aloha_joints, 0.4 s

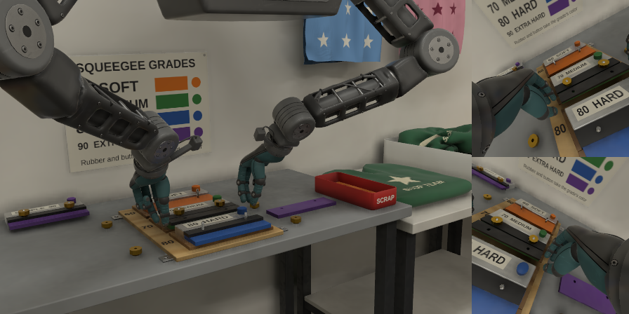R joints -32 40 -61 123 -51 -60 93, 121 -82 903, 1 17 -99, 100 -7 0, 13, tips 15 33 124, 23 61 126, 7 61 125, -10 40 66. L joints -47 44 -40 126 -43 -42 81, 135 139 902, -1 -17 -99, -100 8 0, 14, tips 15 -32 125, 23 -61 126, 7 -61 126, -10 -40 66. Torso joints 576. Base. Camera -773 578 1236, 80 -56 -21, -58 -82 -3
[-0.813, 0.771, -0.692, 2.204, -0.759, -0.736, 1.409, 0.14, 0.015, -0.032, 0.125, 0.023, -0.061, 0.126, 0.007, -0.061, 0.126, -0.010, -0.040, 0.066, -0.565, 0.698, -1.058, 2.140, -0.884, -1.056, 1.630, 0.13, 0.015, 0.033, 0.124, 0.023, 0.061, 0.126, 0.007, 0.061, 0.125, -0.010, 0.040, 0.066, 0.576, 0.000, 0.000, 0.000]

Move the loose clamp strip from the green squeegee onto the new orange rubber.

[-0.786, 0.723, -0.707, 2.144, -0.778, -0.720, 1.414, 0.14, 0.015, -0.032, 0.125, 0.023, -0.061, 0.126, 0.007, -0.061, 0.125, -0.010, -0.040, 0.067, -0.536, 0.673, -1.072, 2.081, -0.886, -1.038, 1.653, 0.14, 0.015, 0.033, 0.124, 0.023, 0.061, 0.126, 0.007, 0.061, 0.125, -0.010, 0.040, 0.066, 0.576, 0.000, 0.000, 0.000]
